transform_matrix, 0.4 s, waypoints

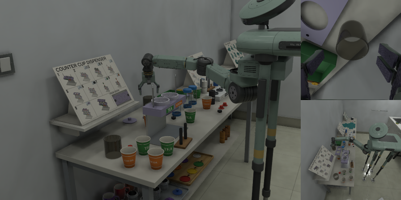R 911 -192 133, 18 -27 -94, 82 57 0, 102. Base. Camera -186 1445 682, 53 -80 -29, -84 -54 -4
matrix: -0.543 0.819 0.184 0.911 0.773 0.573 -0.271 -0.192 -0.328 -0.005 -0.945 0.133; gripper: 0.102
base: 0.000 0.000 0.000

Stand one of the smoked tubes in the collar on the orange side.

matrix: -0.545 0.814 0.200 0.930 0.765 0.580 -0.279 -0.212 -0.343 0.001 -0.939 0.075
